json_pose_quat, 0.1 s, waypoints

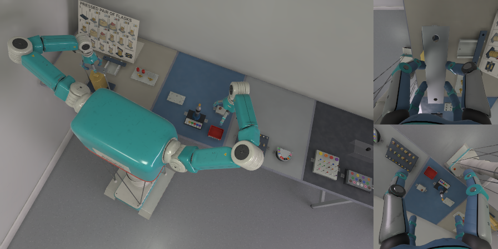R 337 -363 1282, 0 0 -100, 0 100 0, 126, tips 0 -73 123, 72 0 123, 0 72 123, -72 0 123. L 308 451 1078, 0 -1 -100, 60 80 -1, 50, tips 0 32 122, 32 0 123, 0 -32 123, -32 0 123. Base. Camera -293 -350 2419, 38 10 -92, 47 -88 10
{"right": {"position": [0.337, -0.363, 1.282], "rotation": [0.000, 0.000, -1.000, 0.000], "gripper": 0.126, "thumb": [0.000, -0.073, 0.123], "index": [0.072, 0.000, 0.123], "middle": [0.000, 0.072, 0.123], "ring": [-0.072, 0.000, 0.123]}, "left": {"position": [0.308, 0.451, 1.078], "rotation": [0.001, -0.315, -0.949, 0.004], "gripper": 0.050, "thumb": [0.000, 0.032, 0.122], "index": [0.032, 0.000, 0.123], "middle": [0.000, -0.032, 0.123], "ring": [-0.032, 0.000, 0.123]}, "base": [0.000, 0.000, 0.000]}

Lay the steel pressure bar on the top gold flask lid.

{"right": {"position": [0.338, -0.363, 1.282]}, "left": {"position": [0.301, 0.450, 1.071], "rotation": [0.001, -0.319, -0.948, 0.005], "gripper": 0.036, "thumb": [0.000, 0.011, 0.113], "index": [0.001, -0.001, 0.108], "middle": [0.000, 0.000, 0.108], "ring": [0.000, -0.001, 0.108]}}
